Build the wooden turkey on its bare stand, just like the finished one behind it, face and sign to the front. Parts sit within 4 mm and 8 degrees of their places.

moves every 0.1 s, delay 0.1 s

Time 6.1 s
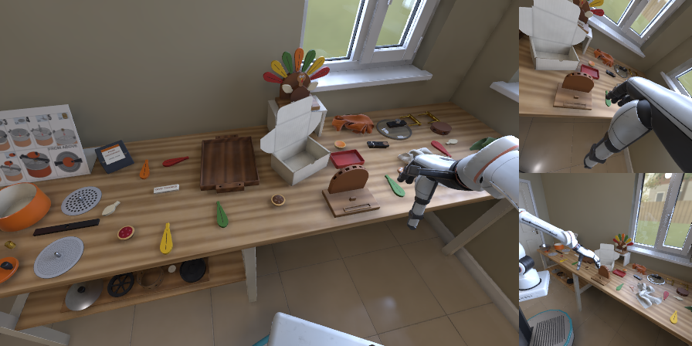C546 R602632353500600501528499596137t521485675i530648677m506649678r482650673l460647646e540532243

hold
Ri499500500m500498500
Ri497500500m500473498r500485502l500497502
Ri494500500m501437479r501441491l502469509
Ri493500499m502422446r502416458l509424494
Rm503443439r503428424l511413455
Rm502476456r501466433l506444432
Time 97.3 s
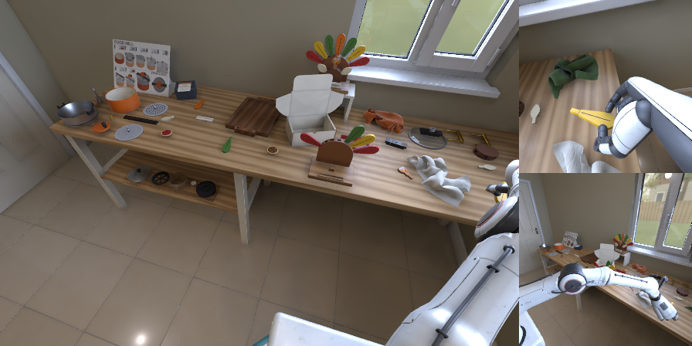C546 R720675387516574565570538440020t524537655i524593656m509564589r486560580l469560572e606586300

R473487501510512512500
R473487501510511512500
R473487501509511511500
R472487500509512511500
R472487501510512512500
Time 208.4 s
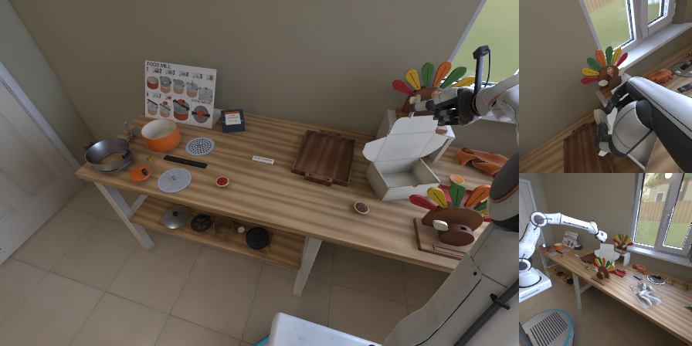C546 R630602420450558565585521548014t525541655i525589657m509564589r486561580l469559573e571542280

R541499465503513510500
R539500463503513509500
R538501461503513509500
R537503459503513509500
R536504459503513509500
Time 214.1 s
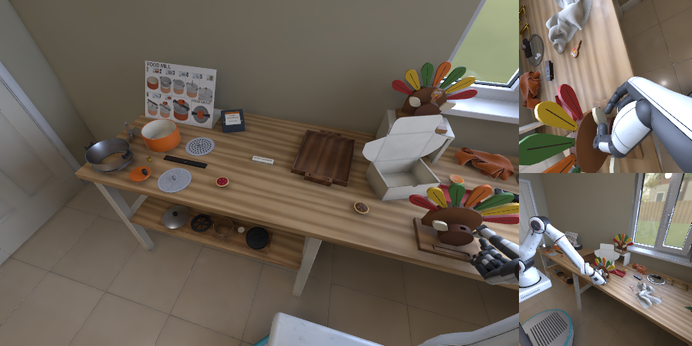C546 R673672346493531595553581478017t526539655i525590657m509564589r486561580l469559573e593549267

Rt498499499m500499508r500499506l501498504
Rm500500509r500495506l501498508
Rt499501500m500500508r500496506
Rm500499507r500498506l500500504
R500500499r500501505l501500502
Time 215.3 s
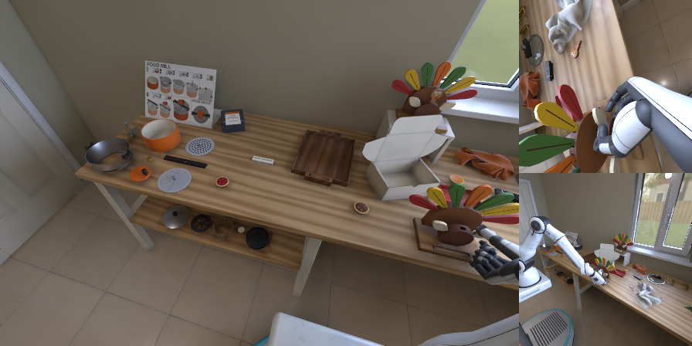C546 R674672346493531595554581478020t524538655i524596657m509561605r486557593l469555585e593549267

R503489479499500499500
R509482480498500497500
R517470487497500495500
R523459496497500492500t499497500i499503500
R525452505496500490500t498492504i498508504
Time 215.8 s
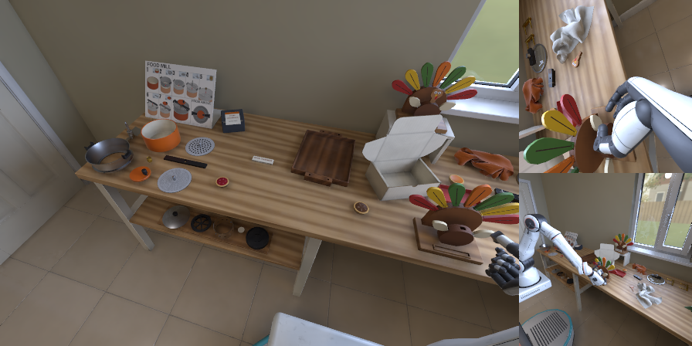C546 R679662337495534594558578475020t524538655i524596657m509561605r486557593l469555585e588545262

R523451511496499489500t495488513i497513514
R520450518496499488500t497486519i498512520
R516452523497498488500t501486516i500510514
R512455530497498487500
R509459535497497487500t501495503i500506502
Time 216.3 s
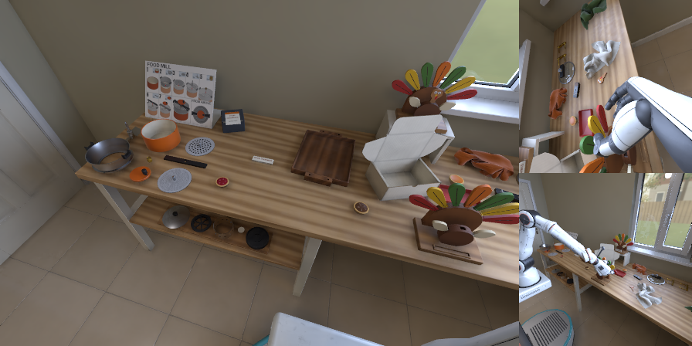C546 R691637345501541591573562472047t522519675i522613677m509561605r486557593l469555585e579540263

R505461541498496487500t500499500
R501465545498496486500t500497500
R497470547498495486500t500497500
R494473548499495486500t499498501
R491476549499495486500
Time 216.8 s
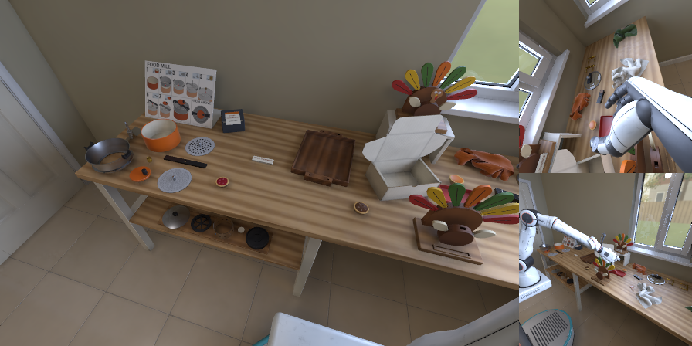C546 R692619369504545589589540476054t522514676i521618678m509561605r486557593l469555585e577541269

R487478549499495486500
R484479550499495486500
R481481550499495486500
R478483549499495486500
R476484549500495486500
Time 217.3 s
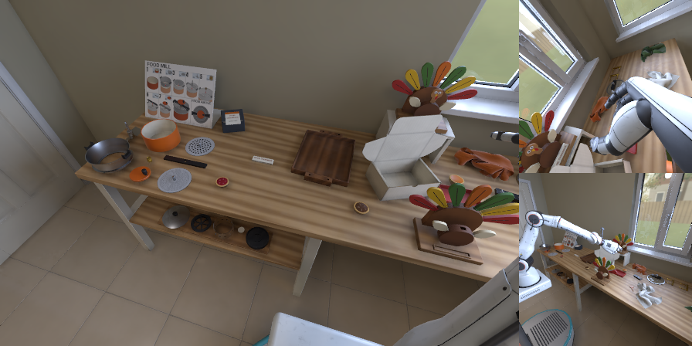C546 R685608395507546588598514485054t522514677i521618678m509561605r486557593l469555585e575543277

R474485548500495486500
R471485548500495486500
R468488545500495485500
R466489544501495485500
R464491542501494484500
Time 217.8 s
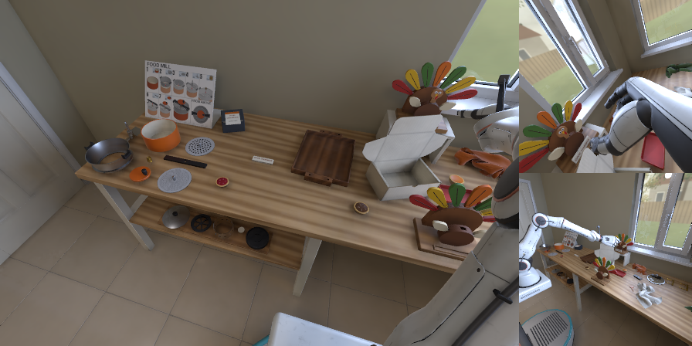C546 R670601421511545588599487494054t522514677i521618678m509561605r486557593l469555585e572546287

R463493539501492484500
R463495536502491484500
R463497532502490484500
R464498527503489485500
R465499524503488485500
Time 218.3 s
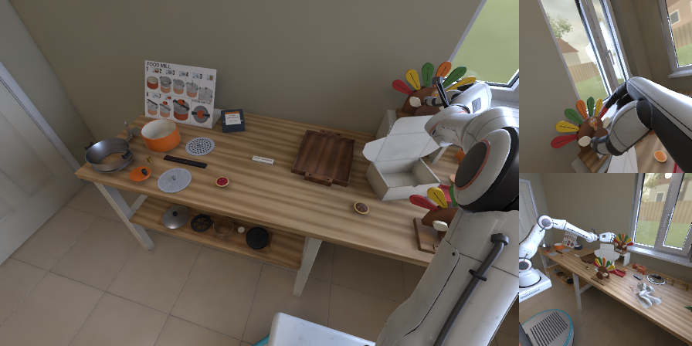C546 R650598441511541591590458508054t522514677i521618678m509561605r486557593l469555585e570550295

R466501521503486486500
R470502517503486488500
R482502508502491493500
hold
hold
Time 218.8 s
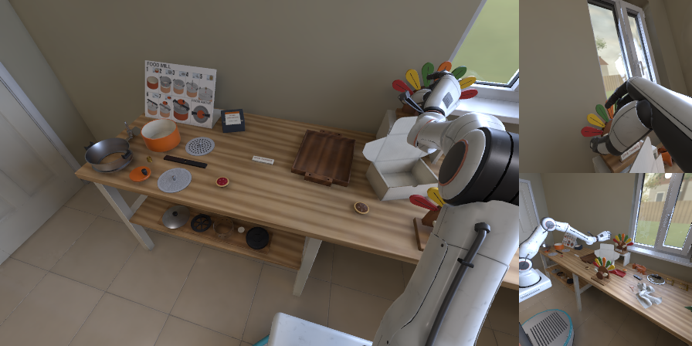C546 R635598450501536593577440522054t522514677i521618678m509561605r486557593l469555585e570553299

hold
hold
hold
hold
R501500498
hold
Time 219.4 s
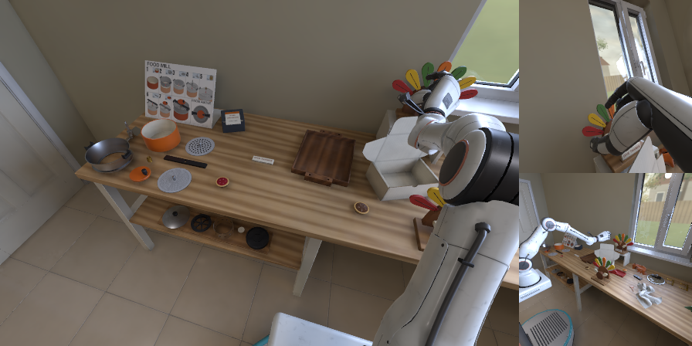C546 R636599450500536593577440522054t522514677i521618678m509561605r486557593l469555585e571553299

R500499498
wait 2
R487501504501494495500
R474503509502487491500
R468505510501484490500
R468505508501483490500
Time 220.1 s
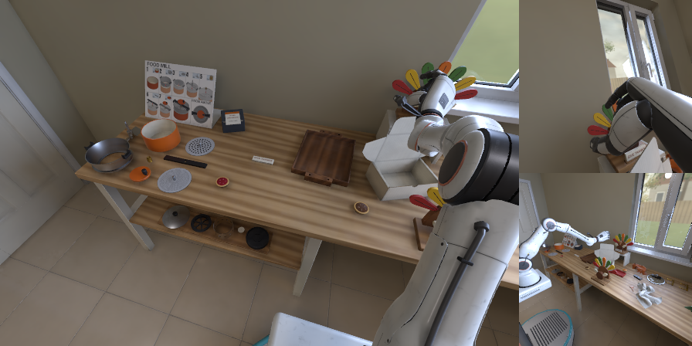C546 R628600453493535593568433530054t521514677i521618678m509561605r486557593l469555585e572555301

R469505505501483490500
R470508503501482491500
R470508501500482492500
R470509499499482492500
R470509497499482493500
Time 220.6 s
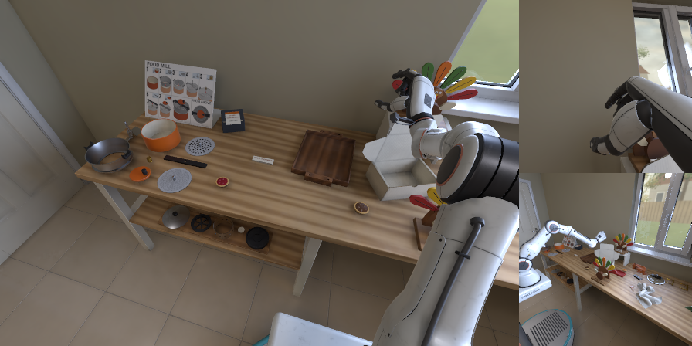C546 R611604455471538588543423548054t521514677i521618678m509562605r486557593l469555585e576559304

R470510495498482493500
R471511494498482493500
R471511493497481493500
R471514492496481493500
R470513491496482493500
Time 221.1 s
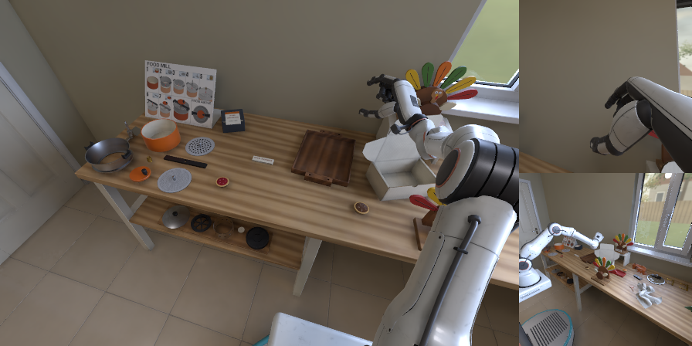C546 R594611452450547573514422561054t521514677i521618678m509562605r486557593l469555585e579564307

R470515491496483493500
R471515490495483493500
R471517489494482493500
R471517489494482492500
R471519488494483492500
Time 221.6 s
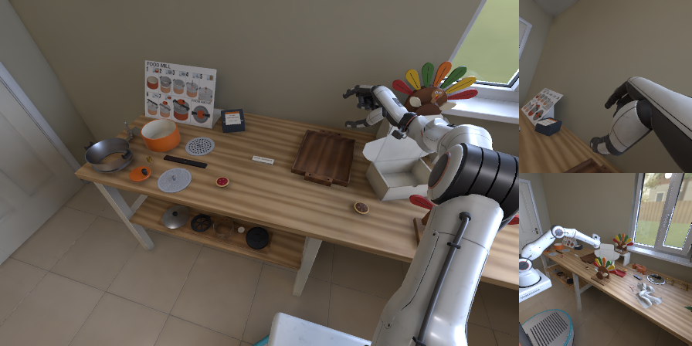C546 R577621446438561549483428567054t521514677i521618678m509562605r486557593l469555585e580570311

R471519487493484493500
R472519487493484492500
R472519487493484492500
R472521487493484492500
R472521487492485492500
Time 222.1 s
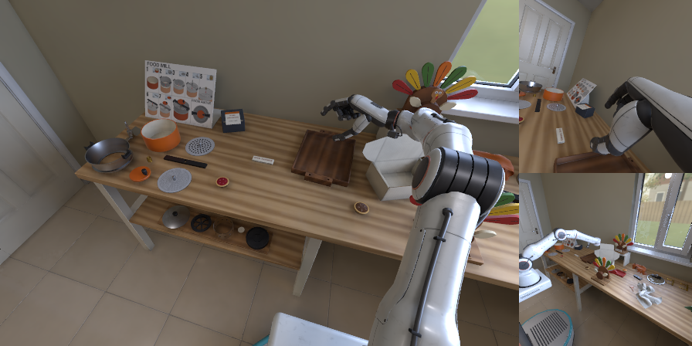C546 R562633438438575522453442566054t521514677i521618678m509562605r486557593l469555585e577577317

R472521486492485491500
R471522485492485491500
R472522485492486491500
R472523485492486490500
R472523485493485490500
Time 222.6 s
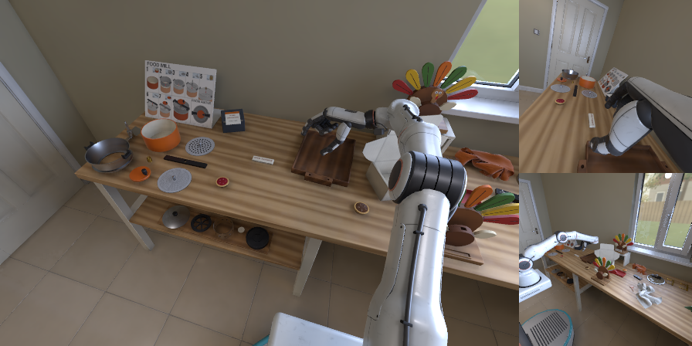C546 R548646429450586494427462557054t521514677i521618678m509561605r486557593l469555585e571584324

R472523485493486490500
R473524484492486489500
R473523484492487489500
R473523484493488489500
R475521484494488490500
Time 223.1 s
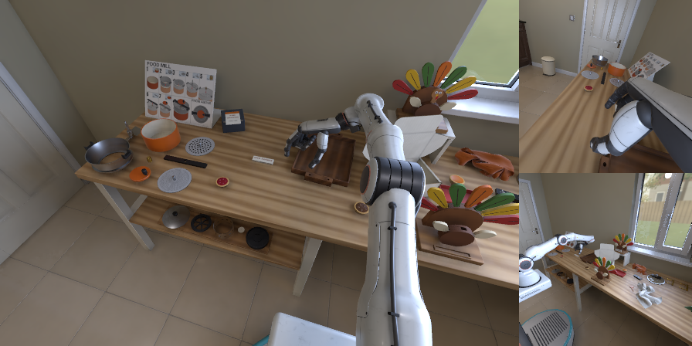C546 R534660420473592470409486539054t521514677i521618678m509562605r486557593l469555585e561593330

R479517487495490491500
R485513490496493493500
R492507494
R498501497499499499500
hold
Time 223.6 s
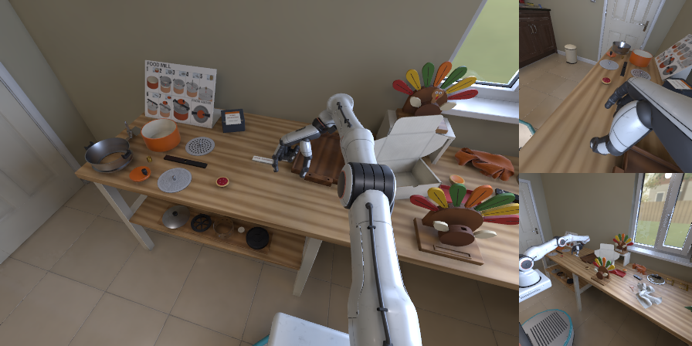C546 R526668414489591461404500528054t521514677i521618678m509562605r486557593l469555585e555599333

hold
hold
B506505500
R501499498 B516513500
B527523500
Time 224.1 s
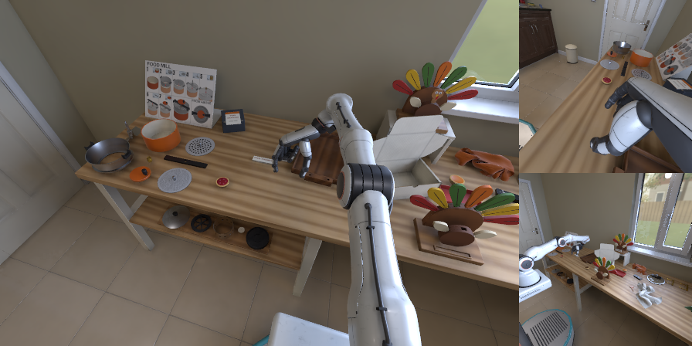C546 R526667415489591461404500527054t521514677i521618678m509562605r486557593l469555585e554599335

B537531501
B543535501
B546537501
B544537501
B540534501
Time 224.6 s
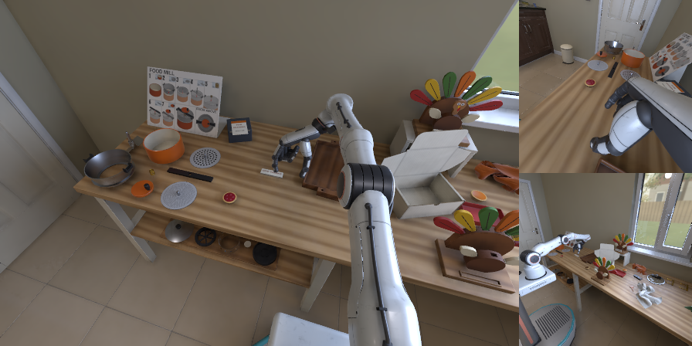C546 R527668414489591461404500527054t521514677i521618678m509562605r486557593l469555585e553599335

B534529501
B525520500
B514511500
hold
hold
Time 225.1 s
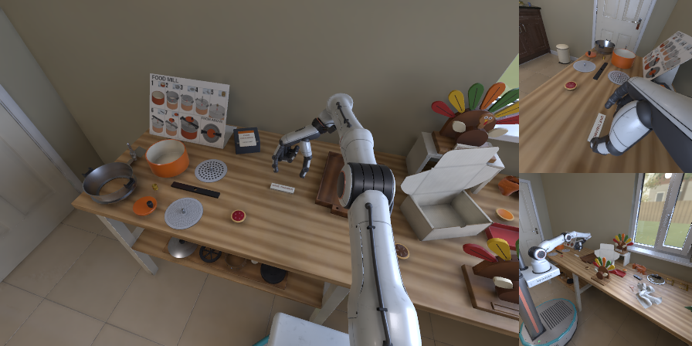C546 R527668414489591460404500527054t521514677i521618678m509562605r486557593l469555585e555598332

hold
hold
hold
hold
hold
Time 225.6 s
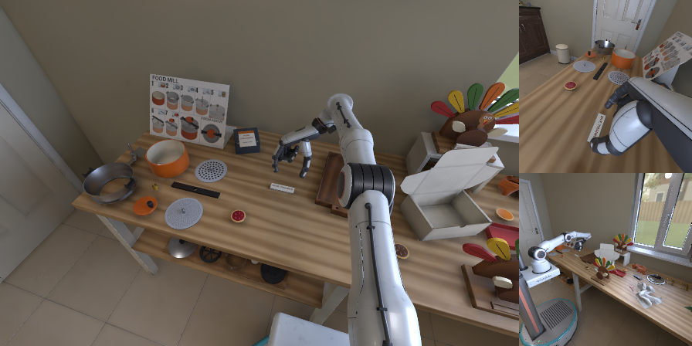C546 R526668414489591461404500527054t521514677i521618678m509562605r486557593l469555585e555599333

R501509501
R502519503
R502524503
R502519503
R501510501
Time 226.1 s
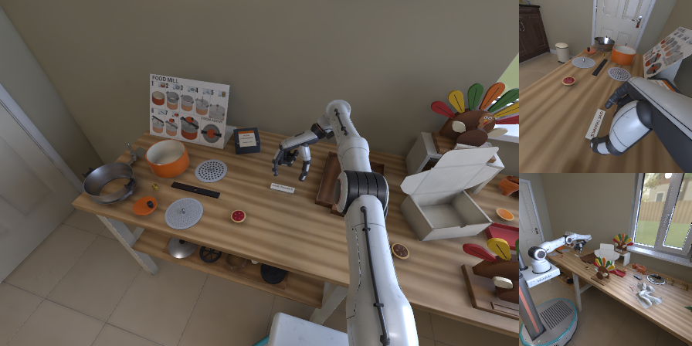C546 R527676416489591460404500527054t521514677i521618678m509562605r486557593l469555585e555609335

R501503499
hold
hold
R493506495
R487513492
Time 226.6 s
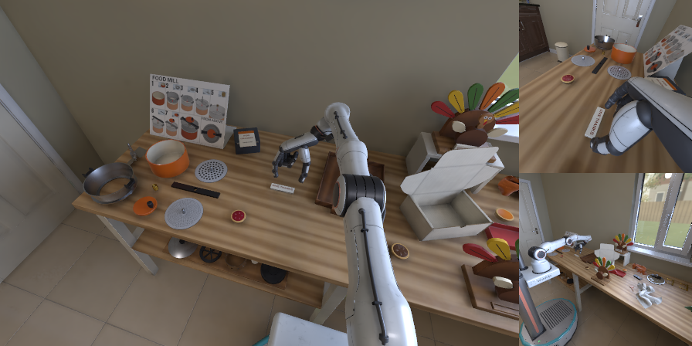C546 R526679416489591461404500528054t521514677i521618678m509562605r486557593l469555585e554608335

R487515492
R493514495501501500500
R497511497
R499509498
R500508499
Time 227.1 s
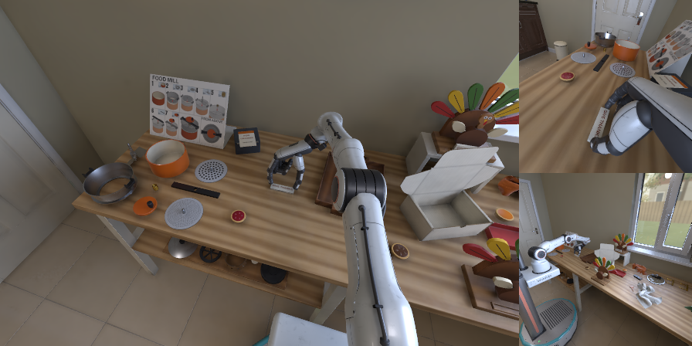C546 R522686414489591461404500528054t521514677i521618678m509562605r486557593l469555585e553604334

R500506499
R501503499
hold
Ri499501500
Rt498500499
Rt498502500i499497500
R500501498t498505500i499495500
R499500498
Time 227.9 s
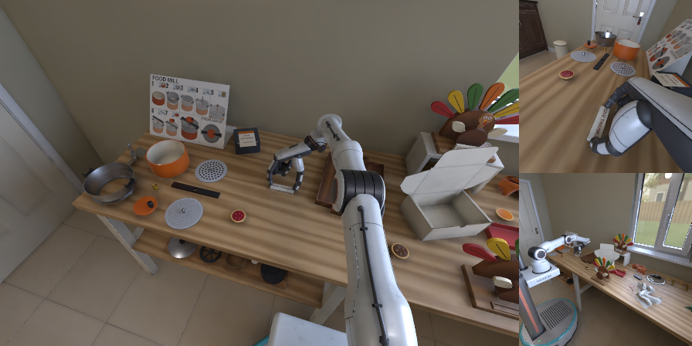C546 R522687414488592461404500528054t523514677i522618678m509562605r486557593l469555585e553605335

Rt499505500i500495499
Ri500495497
R500501499t499504499i500495494
Rt499504498i500498499
Rt499505496i500499502
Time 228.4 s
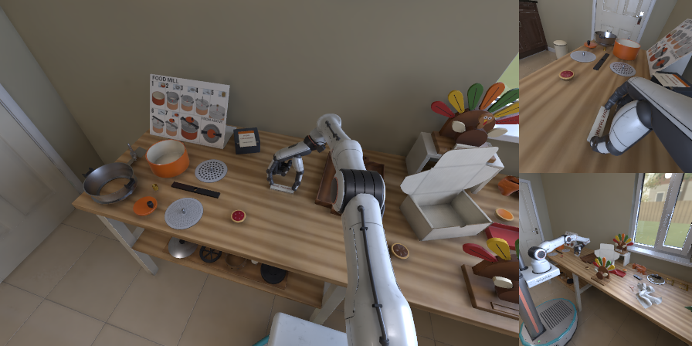C546 R521687414489591461404500528049t523517676i521613674m509562605r486557593l469555585e553605335

Rt499510500i501489500m500500499r500500499l501500498
Rt500520500i502479496m500500496r500500496l501501496
Rt502528498i503470492m500499495
Rt501530496i503472493m500500495r500500496l501501496
Rt501531495i503472491m500500495r500500496l501501496
